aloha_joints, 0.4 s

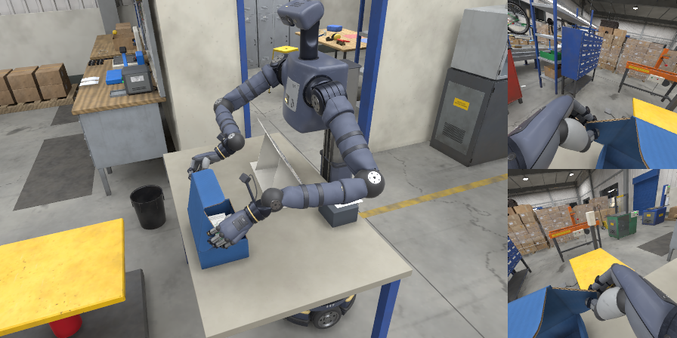R joints 61 9 -93 96 -1 -86 150, 566 99 1000, 53 54 -66, 76 -65 8, 0, tips 15 40 123, 20 50 124, 3 56 126, -14 53 123, -27 52 109. L joints -10 55 6 102 45 -31 70, 558 440 1002, 55 -51 -66, -73 -67 -9, 0, tips 15 -40 123, 21 -50 124, 3 -56 125, -12 -57 121, -27 -52 109. Torso joints 798. Base. Camera 634 1272 1720, -22 -83 -51, -96 28 -5
[-0.166, 0.961, 0.101, 1.781, 0.777, -0.539, 1.226, 0.00, 0.015, -0.040, 0.123, 0.021, -0.050, 0.124, 0.003, -0.056, 0.125, -0.012, -0.057, 0.121, -0.027, -0.052, 0.109, 1.070, 0.150, -1.626, 1.683, -0.014, -1.495, 2.625, 0.00, 0.015, 0.040, 0.123, 0.020, 0.050, 0.124, 0.003, 0.056, 0.126, -0.014, 0.053, 0.123, -0.027, 0.052, 0.109, 0.798, 0.000, 0.000, 0.000]

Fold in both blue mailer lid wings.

[-0.203, 0.672, 0.217, 1.967, 0.353, -0.779, 1.447, 0.00, 0.022, -0.078, 0.099, 0.019, -0.031, 0.112, 0.005, -0.042, 0.118, -0.011, -0.051, 0.119, -0.027, -0.052, 0.109, 0.928, -0.017, -1.543, 1.581, -0.146, -1.735, 2.667, 0.01, 0.021, 0.078, 0.100, 0.019, 0.030, 0.113, 0.005, 0.042, 0.118, -0.012, 0.047, 0.120, -0.027, 0.052, 0.109, 0.799, 0.000, 0.000, 0.000]
